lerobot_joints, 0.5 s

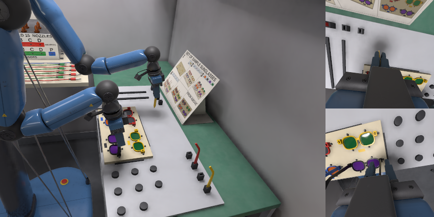R joints 1 -15 133 0 -105 0, 366 -222 910, 22 0 -98, -2 -100 0, 30. L joints -17 25 88 -4 -101 16, 597 71 929, 21 0 -98, 0 -100 0, 7. Torso joints 708. Base. Camera 253 -875 1503, 32 78 -54, 95 -30 13
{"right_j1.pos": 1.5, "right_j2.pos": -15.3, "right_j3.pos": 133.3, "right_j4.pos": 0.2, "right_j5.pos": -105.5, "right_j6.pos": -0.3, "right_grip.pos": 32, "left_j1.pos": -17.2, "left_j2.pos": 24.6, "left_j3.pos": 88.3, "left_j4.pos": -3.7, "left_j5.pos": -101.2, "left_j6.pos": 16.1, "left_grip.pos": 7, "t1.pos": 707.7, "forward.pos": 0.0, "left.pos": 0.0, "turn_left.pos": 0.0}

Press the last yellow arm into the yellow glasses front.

{"right_j1.pos": 7.9, "right_j2.pos": -2.7, "right_j3.pos": 123.5, "right_j4.pos": 1.7, "right_j5.pos": -108.3, "right_j6.pos": -6.1, "right_grip.pos": 32, "left_j1.pos": -31.6, "left_j2.pos": 20.4, "left_j3.pos": 95.1, "left_j4.pos": -6.3, "left_j5.pos": -105.1, "left_j6.pos": 29.0, "left_grip.pos": 0, "t1.pos": 707.7, "forward.pos": 0.1, "left.pos": 0.1, "turn_left.pos": 0.0}
